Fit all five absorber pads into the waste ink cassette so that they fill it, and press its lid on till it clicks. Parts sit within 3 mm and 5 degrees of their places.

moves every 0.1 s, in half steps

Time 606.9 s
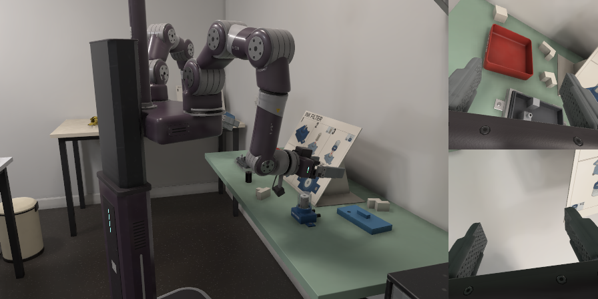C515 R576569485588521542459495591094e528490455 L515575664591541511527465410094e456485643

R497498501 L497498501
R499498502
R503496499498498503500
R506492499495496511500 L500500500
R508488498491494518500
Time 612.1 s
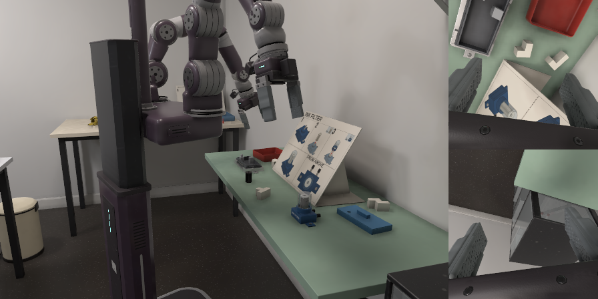C515 R535529443517596476572505569094e495430501 L538566634531594514580466550094e480457610

hold
hold
L497498501
hold
L497498501
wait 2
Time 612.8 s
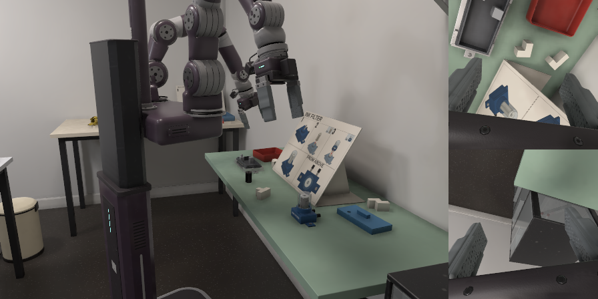C515 R535529443517596476572505569094e495430501 L538566634531594514580466550094e479457610

L508494505499500502500
L523492512499500502460
L544500521498500503500
L559514526496500507500
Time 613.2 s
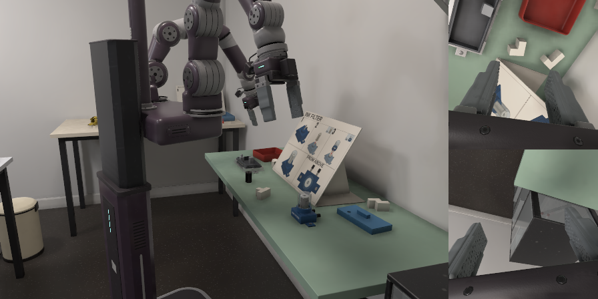C515 R535529443517596476572505569094e495430501 L545566637529595512581469550054e483460611

L563546528494500513500
L557574526492500516500
L542594520491500518500
L529600514492500521500
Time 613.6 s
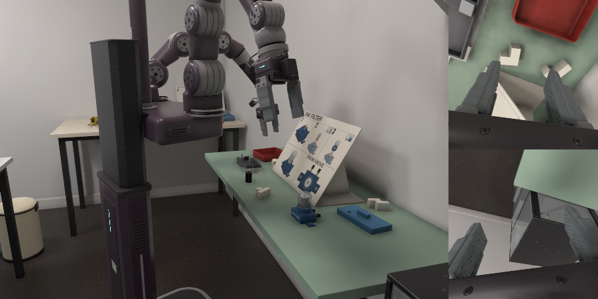C515 R535529443517596476572505569094e495430501 L556583642515599506584484552054e496478617

L516592508491500522500
L507578504489498524500
L501556503492498516500
L499536502497500508500
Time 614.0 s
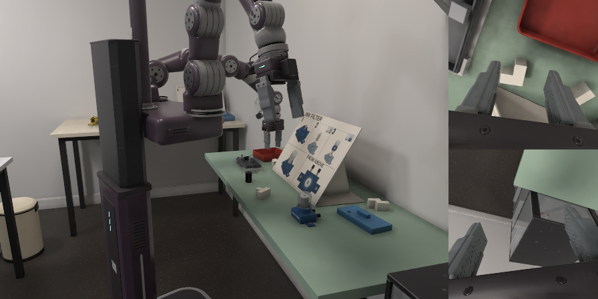C515 R535529443517596476572505569094e495430501 L558598643500600499585501553054e504502620

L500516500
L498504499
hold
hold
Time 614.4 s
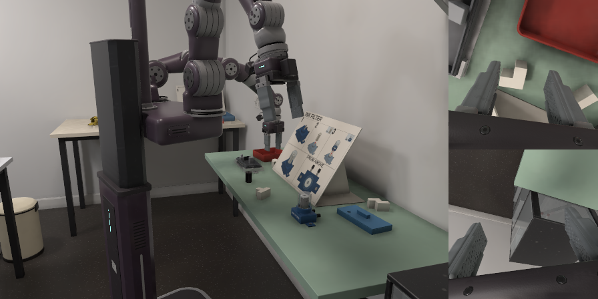C515 R535529443517596476572505569094e495430501 L558599643499600500585501552054e504505620

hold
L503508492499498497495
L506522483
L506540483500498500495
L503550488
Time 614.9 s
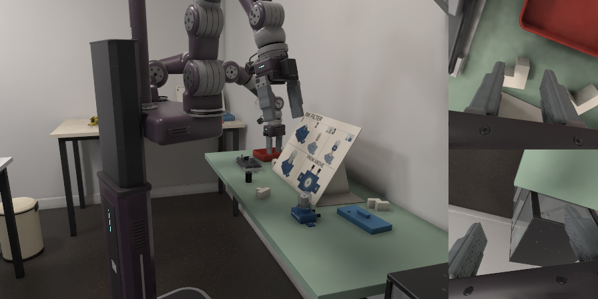C515 R535529443517596476572505569094e495430501 L560604640500600500585500553044e505509619

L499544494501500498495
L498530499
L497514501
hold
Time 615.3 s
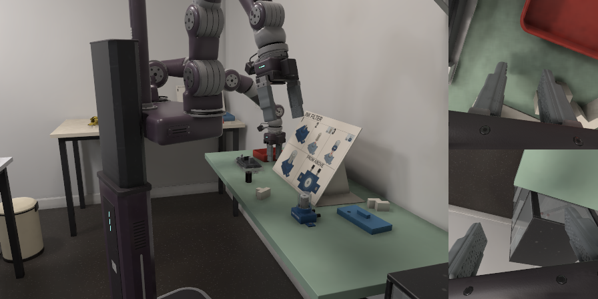C515 R535529443517596476572505569094e495430501 L560611639500600500585500553039e505516618

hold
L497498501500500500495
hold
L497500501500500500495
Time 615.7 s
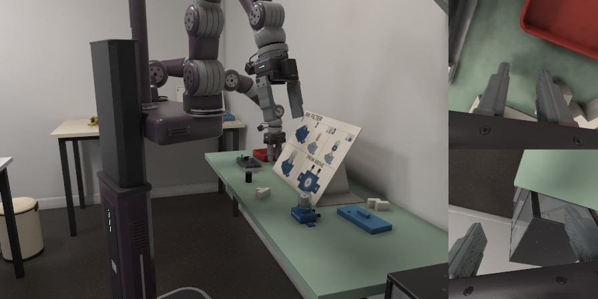C515 R535529443517596476572505569094e495430501 L560611639500600500585500553034e505516618

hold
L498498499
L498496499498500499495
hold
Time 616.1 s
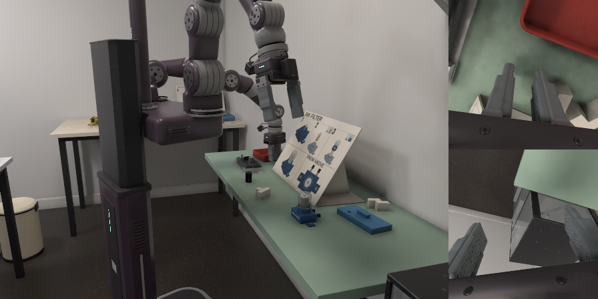C515 R535529443517596476572505569094e495430501 L560611639500600500585500553024e505516618

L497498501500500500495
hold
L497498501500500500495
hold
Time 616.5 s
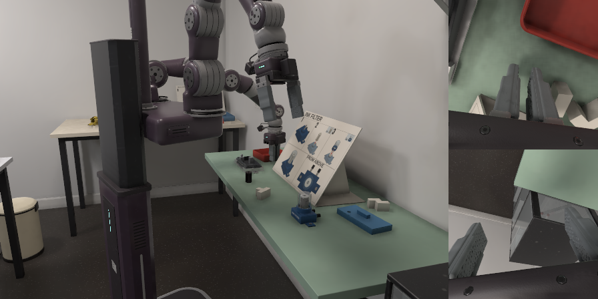C515 R535529443517596476572505569094e495430501 L560611639500600500585500553014e505516618

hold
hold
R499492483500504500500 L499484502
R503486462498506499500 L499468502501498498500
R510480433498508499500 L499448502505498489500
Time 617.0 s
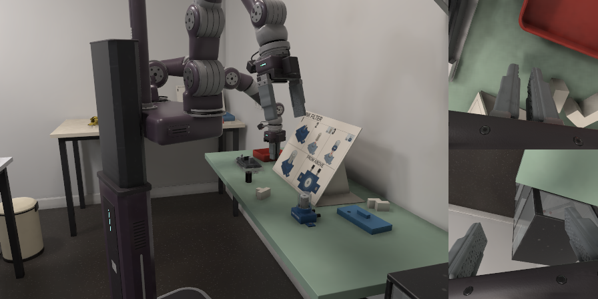C515 R536527439517595475573505568094e496431499 L560608640501600500584499554014e505513619

R513476404497510498500 L498428503508498479540
R517480383495512497500 L486410510513494468500
R519490373492512497500 L469402516516490460500
R519504370492512497500 L440412524510484473500
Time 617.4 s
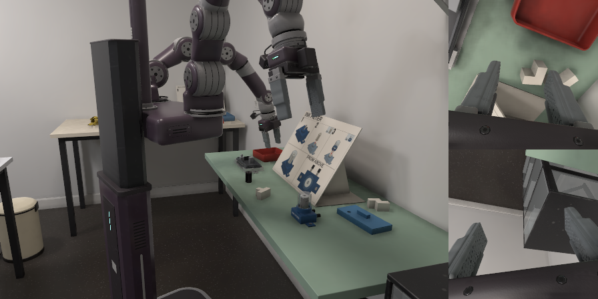C515 R540524415516595472579505561094e502435484 L557591641523597510579475556054e498486617

R519514373490510496500 L417430533502478489500
R520528387490508496500 L402458539497476501500
R518538405492506497500 L396480541493474507500
R510536435495504497500 L404500536492476509500
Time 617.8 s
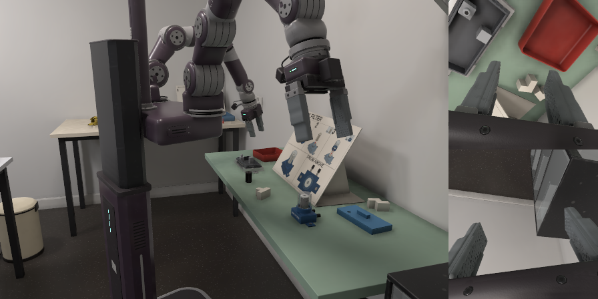C515 R544530390515593467582507556094e509447466 L538580649525596514567473569054e486470620

R505526463495502497500 L419514531495480508500
R501512484 L442516525497486505500
R499502497 L463514517498492503500
L483510508499496502500
